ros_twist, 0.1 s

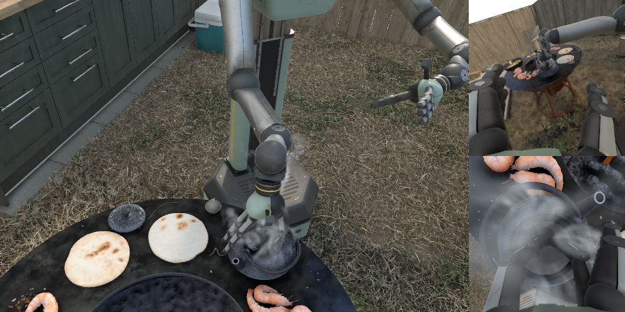R 649 -408 60, 30 -18 -94, -38 -92 5, 0, tips 0 -10 144, 23 88 141, 0 7 146, -23 88 141. L 535 59 274, 13 -98 -13, -92 -7 -39, 126, tips 0 76 145, 23 -74 147, 0 -74 147, -23 -74 147. Camera 1124 -741 850, -67 35 -66, 43 90 4

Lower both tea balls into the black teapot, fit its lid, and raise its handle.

right_twist: {linear: {x: -0.003, y: 0.002, z: 0.007}, angular: {x: 0.00, y: 0.00, z: 0.00}}
right_gripper: {position: 0.000}
right_thumb: {thumb_x: 0.000, thumb_y: -0.015, thumb_z: 0.005}
right_index: {index_x: 0.000, index_y: 0.016, index_z: 0.002}
right_middle: {middle_x: 0.000, middle_y: 0.020, middle_z: 0.010}
right_ring: {ring_x: 0.000, ring_y: 0.016, ring_z: 0.002}
left_twist: {linear: {x: 0.000, y: 0.000, z: 0.000}, angular: {x: 0.00, y: 0.00, z: 0.00}}
left_gripper: {position: 0.126}
left_thumb: {thumb_x: 0.000, thumb_y: 0.000, thumb_z: 0.000}
left_index: {index_x: 0.000, index_y: 0.000, index_z: 0.000}
left_middle: {middle_x: 0.000, middle_y: 0.000, middle_z: 0.000}
left_ring: {ring_x: 0.000, ring_y: 0.000, ring_z: 0.000}
